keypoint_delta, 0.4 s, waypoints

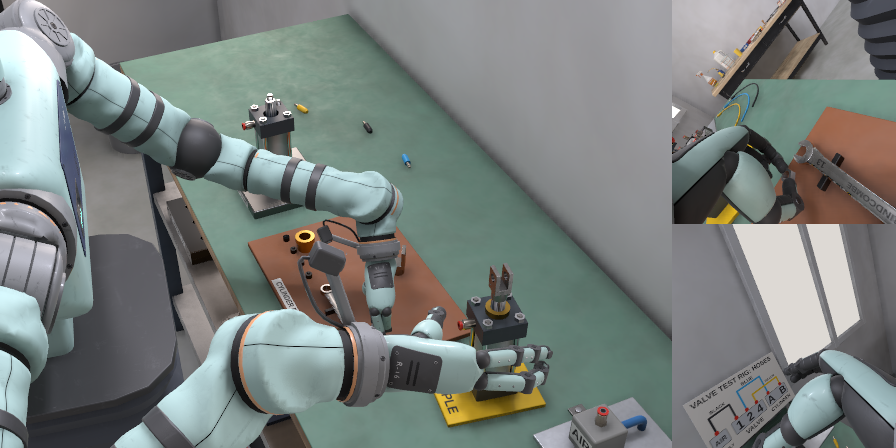R 114 575 565, 56 39 73, 80 -4 -59, 81, tips 13 -10 103, 18 89 104, 3 90 105. L 37 1028 1027, 1 100 0, -16 0 99, 3, tips 14 -27 90, 15 -49 92, 6 -37 54. Base. Camera 1066, -2 62 78, 100 3 0

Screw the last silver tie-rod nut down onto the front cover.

R500500500499500500499500500 L498410504498499494502499504t500494498i501505497m500500500
